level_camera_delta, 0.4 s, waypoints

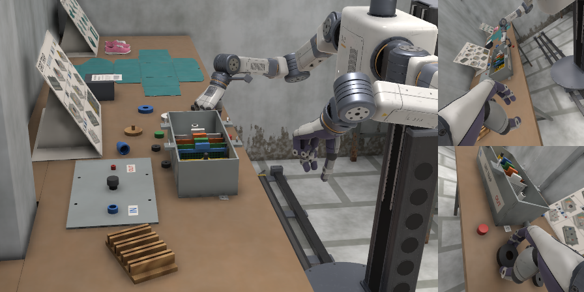R -9 736 1830, 0 100 0, -59 0 -81, 48, tips 15 14 124, 24 77 125, 6 78 125, -10 40 61, -21 40 56. L 221 532 1100, -1 100 0, 43 0 -90, 35, tips 15 -22 125, 24 -71 125, 6 -72 126, -10 -40 66, -21 -39 59. Base. Camera 752, 1 40 92, 100 -3 0

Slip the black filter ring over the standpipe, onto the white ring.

R500475500500500500485t501518497i499490499m500490498r500501496l500501497 L500500500500501500501t500500500i500499500m500500500r500500500l500500500 B500500500
